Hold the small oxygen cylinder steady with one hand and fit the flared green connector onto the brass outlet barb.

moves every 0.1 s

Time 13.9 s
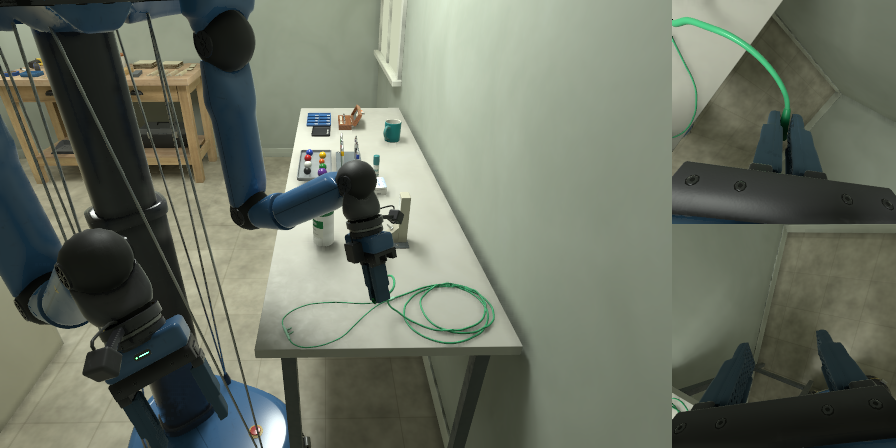C532 R456619324542584466413527459068e379617383 L519635399522591464550458424011e449619462

L455495465493496498500
L456497465494496498500
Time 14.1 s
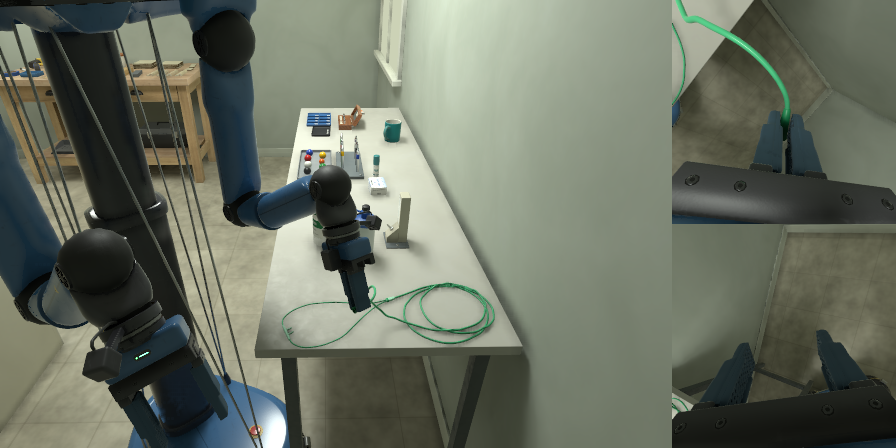C532 R456619324542584466413527459068e379617383 L509634391525589461552454428011e445619465

L458498466495496498500
L464499471495497498500
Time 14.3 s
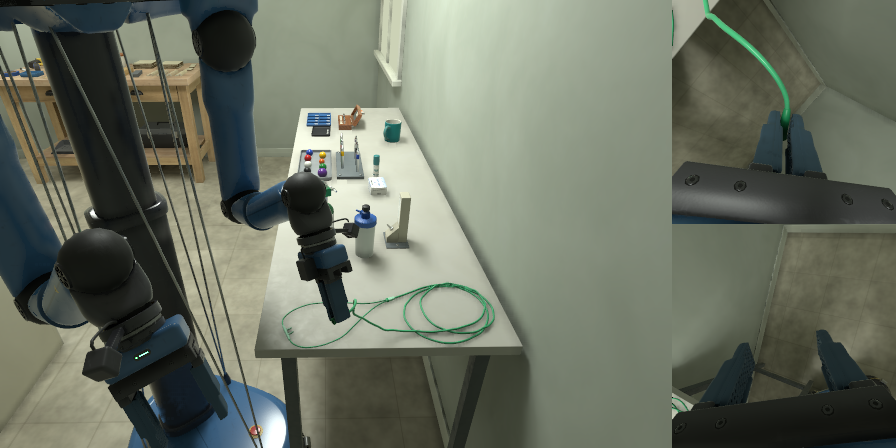C532 R456619324542584466413527459068e379617383 L499633384528587458554450432011e444619468

L473501478496498499500
L485501488
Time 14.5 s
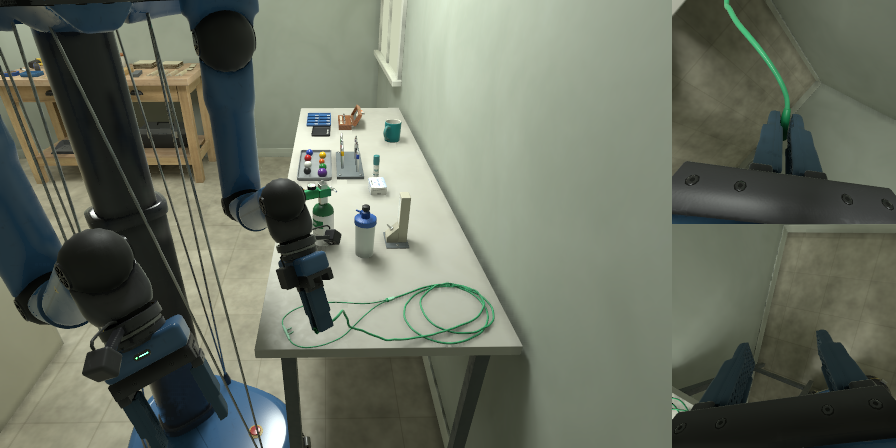C532 R456619324542584466413527459068e379617383 L493633379529585456554447435011e444619469

hold
hold
